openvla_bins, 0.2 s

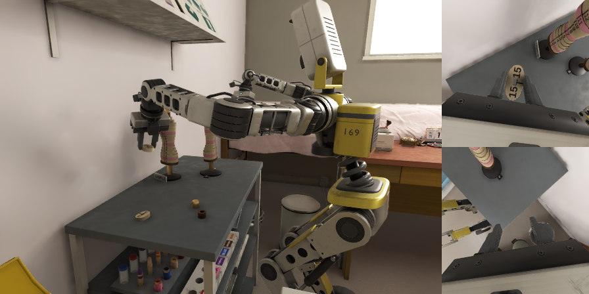R 93 -167 1397, -25 97 -2, -69 -16 70, 60. L -247 -8 901, -27 75 61, 85 -11 51, 34. Base. Camera 391, 0 -97 -23

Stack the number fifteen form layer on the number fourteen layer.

128 128 128 128 128 128 138 142 100 147 128 148 131 76 128 128 128
